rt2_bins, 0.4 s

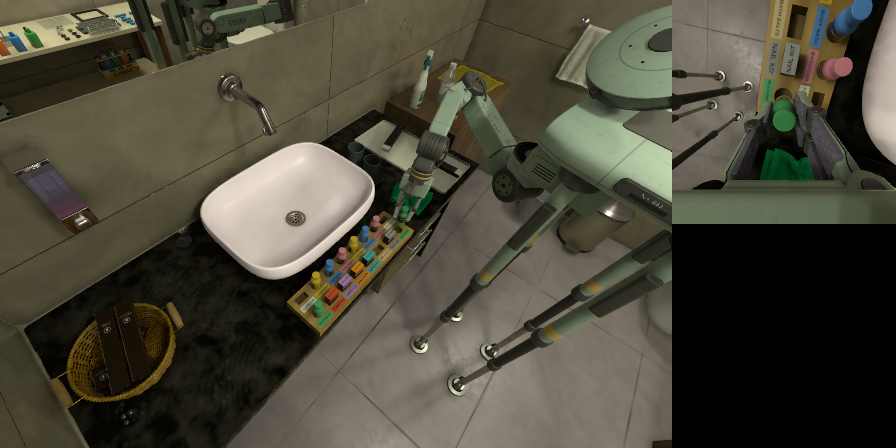R 397 292 110, -8 19 -98, 92 39 0, 27. Base. Camera 38 905 864, 46 -42 -78, -60 -80 7

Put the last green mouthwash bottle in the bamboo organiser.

0 124 133 119 128 128 127 207 128 128 128
